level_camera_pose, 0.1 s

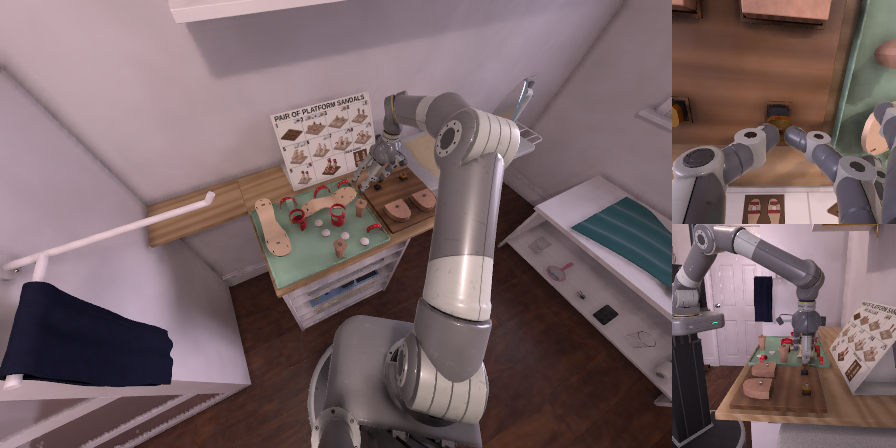R 173 674 700, -7 100 -3, -89 -7 -45, 4, tips 0 -17 176, 30 95 177, 0 10 178, -30 95 176. Camera 757, 0 82 57, 100 0 0
R543668425493600497411493455004t500500500i500500500m500500500r500500500

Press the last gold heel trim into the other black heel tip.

R543670425493600497411493455000t500509497m500486493
